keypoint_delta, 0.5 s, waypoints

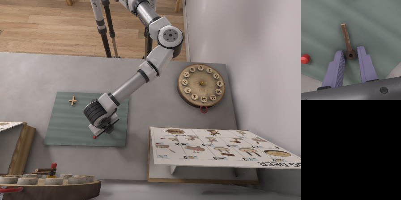R -152 757 171, 0 100 1, 75 0 66, 23. Base. Camera 1558, 5 92 38, 100 -5 0

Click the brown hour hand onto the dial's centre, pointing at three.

R500501500512500511488500489 B500500500
